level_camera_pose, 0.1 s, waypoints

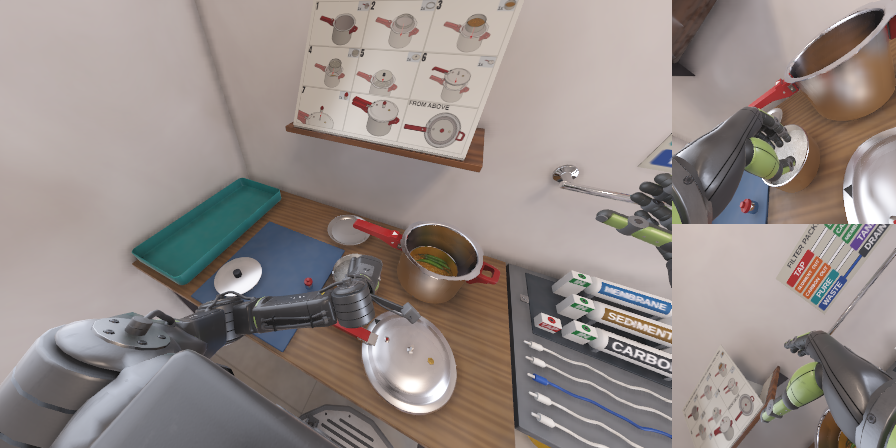R 374 171 220, -46 -16 88, 89 -10 45, 96, tips 15 -12 123, 21 106 124, 4 106 125, -13 107 122, -28 104 102. L 91 529 328, 8 96 26, -31 27 -91, 22, tips 14 -28 124, 22 -65 125, 4 -65 125, -13 -65 121, -27 -67 109. Base. Head 26 44. Camera 645, 0 69 72, 100 0 0
R593543305454484588589490545096t500500500i500500500m500500500r500500500l500500500 L523632332508596526469527409022t500500500i500500500m500500500r500500500l500500500 B500500500 E500500

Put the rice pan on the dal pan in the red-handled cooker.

L521636331507596527473528408022m499500500r500501500 E502499
